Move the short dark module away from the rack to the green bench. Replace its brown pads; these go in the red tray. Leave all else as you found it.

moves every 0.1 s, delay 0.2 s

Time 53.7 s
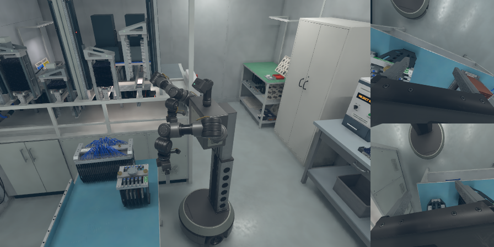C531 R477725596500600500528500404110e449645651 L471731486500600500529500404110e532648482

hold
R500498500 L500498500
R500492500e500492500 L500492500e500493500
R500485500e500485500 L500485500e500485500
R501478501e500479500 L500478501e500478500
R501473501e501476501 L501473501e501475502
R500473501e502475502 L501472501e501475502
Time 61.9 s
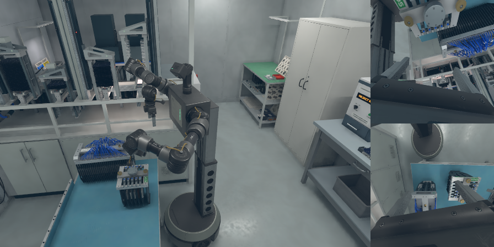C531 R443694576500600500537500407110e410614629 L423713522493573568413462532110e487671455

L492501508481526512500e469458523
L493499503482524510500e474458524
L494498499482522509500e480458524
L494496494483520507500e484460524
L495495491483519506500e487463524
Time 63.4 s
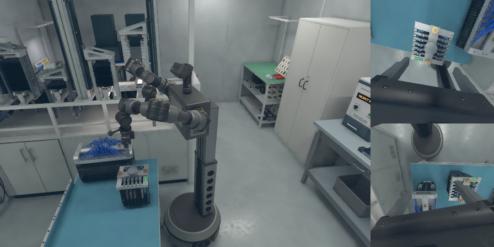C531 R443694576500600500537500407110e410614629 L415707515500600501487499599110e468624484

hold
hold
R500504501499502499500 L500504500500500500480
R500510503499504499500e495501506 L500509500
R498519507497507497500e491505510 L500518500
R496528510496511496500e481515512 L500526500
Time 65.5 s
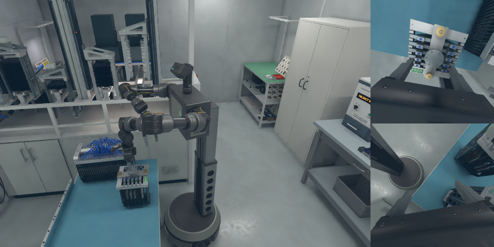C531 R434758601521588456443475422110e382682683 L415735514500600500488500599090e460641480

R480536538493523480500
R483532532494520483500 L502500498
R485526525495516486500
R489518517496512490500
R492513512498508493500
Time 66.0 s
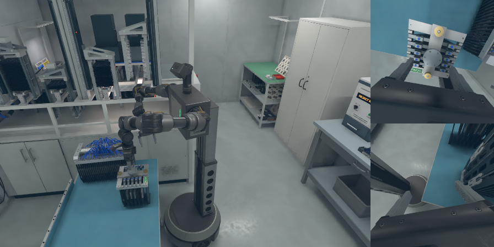C531 R424776620528573438413492452110e402697720 L415735514500600500488500599090e460641480

R495508508499505496500
R497505505499503497500
hold
hold
hold
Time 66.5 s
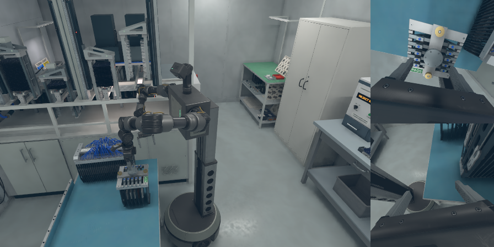C531 R421781625528568432407500462110e406698724 L414735514500600500488500599090e460641480

hold
R499500500
L500502500
R500500500 L500505501
L501512501
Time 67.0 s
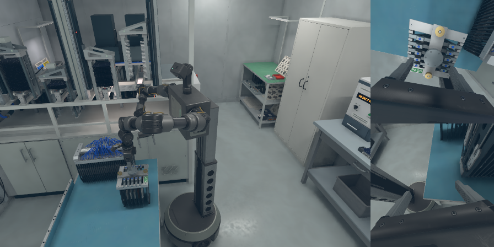C531 R421781625528568432407500462110e406698724 L414735514500600500488500599090e460641480

L501519501
L501525501
L501526501
L501523501
L501519501e495510501
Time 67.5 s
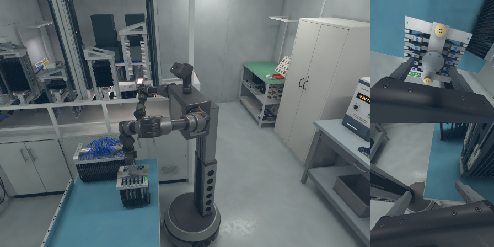C531 R421781625528568432407500462110e406698724 L415746515500600500488500599090e457647480

L500513500
L500508500
L500504500
hold
hold
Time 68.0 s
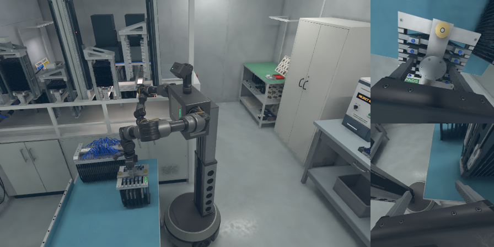C531 R421781625528568432407500462110e406698724 L415751515500600500488500599090e455651480

L501500500500500500460
L501499500500500500460
L500499500500500500460
L500500500500500500460
L500500500500500500460
L500500499500500500490
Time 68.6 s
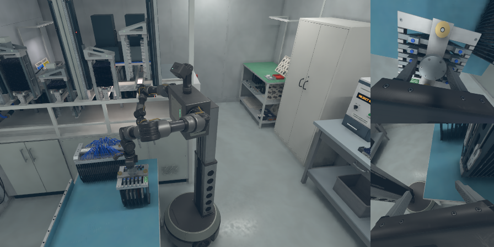C531 R421781625528568432407500462110e406698724 L415751515500600500488500599062e455651480

L500500499500500500490
L500500499500500500490
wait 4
L500496499
L500491499
L500483499500498500500
L500474500499496500500
L502462503499492501500
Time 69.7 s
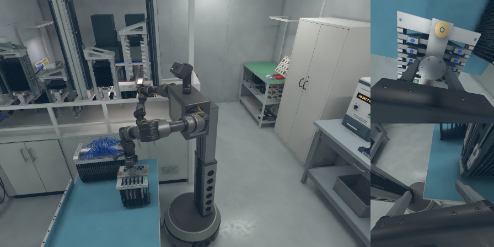C531 R421781624528568432407500462110e406698724 L415751514501600501487499599062e456651480

L506449507500488502500
L512451510500481501500
L518461511500476501500e512481499
L522474512500474500500e510488497
L524480512501474500500e510490497
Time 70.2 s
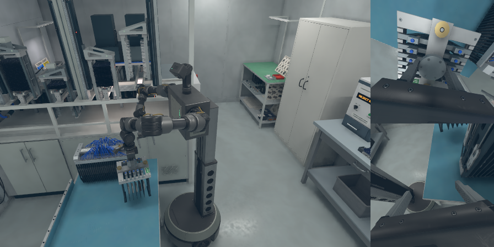C531 R421781625528568432407500462110e406698724 L419734517500600499458501591062e461641479

L525483514500473500500e508491498
L526484515500473500500e507491500
L526483516500473500500e507490500
L526484517500473501500e507490500
R502501501498500500500 L525485518500473500500e504490503
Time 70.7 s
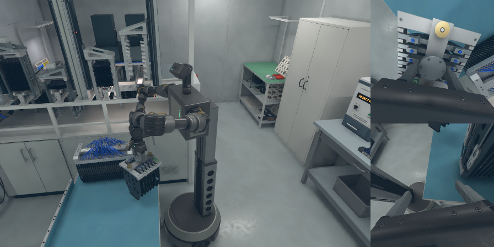C531 R421781624528568432407500462110e406698724 L430730523500600500419500558062e464639477

R502502498495500498500 L523486519500473500500e501488507
R502504495490500496500 L520486523500473500500e497486512
R502506493486500494500 L517487528500474500500e493486516
R502509491481501492500 L514488534501474500500e487488522
R503511487477501491500 L510489538501475500500e483489527
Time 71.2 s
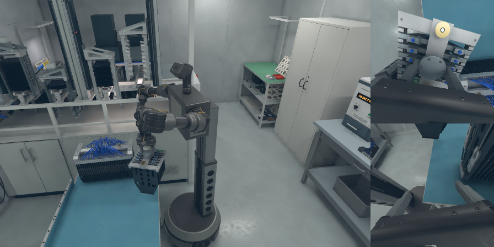C531 R421783621532555423408501462110e407702723 L442727534500600499400500504062e463635481

R506512478476500491500 L506491538500478500500e482489532
R510511468478500492500 L504492536500480500500e483490533
R512507461486500495500 L503492528501486500500e488492527
R515504457493501497500 L502491520501490500500e493492520
R517503455497501499500 L503492512500494500500e497493515
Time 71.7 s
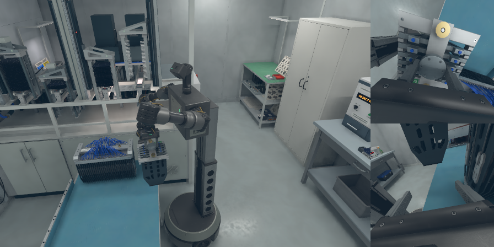C531 R424788609537523410408500462110e409720713 L444726550500600500405500469062e453632494

R517503456 L503492507500496500500e500494510
R515502461 L502491504e502495505
R513502466 L501491503e503495503
R509502475 Le504495501
R507500482 Le503494501
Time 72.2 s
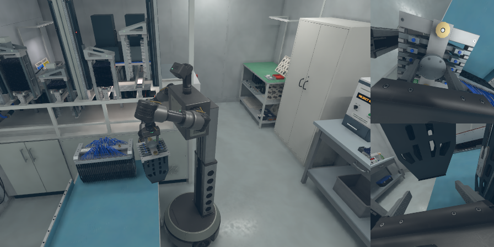C531 R431790587537520409407500462110e408731698 L444726553500600500407500462062e451631498

R506500489 Le503494501
R504500495 Le503494501
Le503494501
R501499500 Le503494501
Le503494501
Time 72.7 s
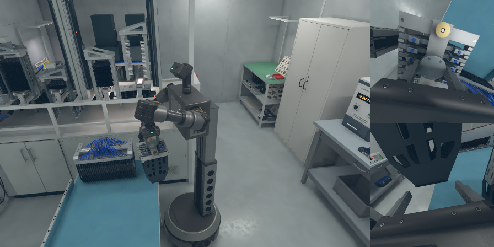C531 R433790581537520409407500463110e408733694 L444726553500600500407500463062e451631498

Le503494501
Le503494501
Le503494501
Le503494501
Le503494501
Le503494502
R502499502 L503490502e504494502
Le504493502
Le503493502
Le505494501
